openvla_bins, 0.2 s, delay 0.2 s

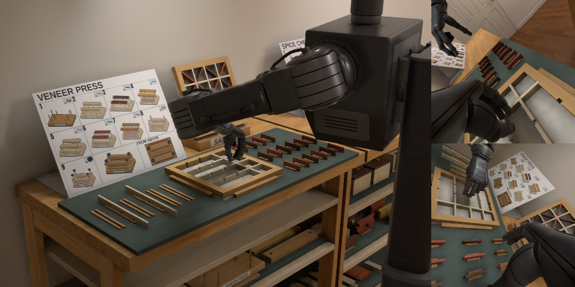R 238 -107 1836, -1 94 35, -100 -1 1, 81, tips 13 -11 103, 20 89 104, 5 90 105, -9 33 56, -18 32 50. L 52 38 1701, -2 93 37, -73 24 -64, 11, tips 12 -27 105, 19 -51 105, 4 -51 105, -8 -34 56, -18 -33 50. Base. Camera 705, 0 -94 -35

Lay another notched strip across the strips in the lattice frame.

128 128 128 128 128 128 255 128 128 128 128 128 128 128 128 128 128 128 128 128 128 128 100 138 103 127 128 127 39 128 128 128 128 128 128 128 128 128 128 128 128 128 128 128 128 128 128
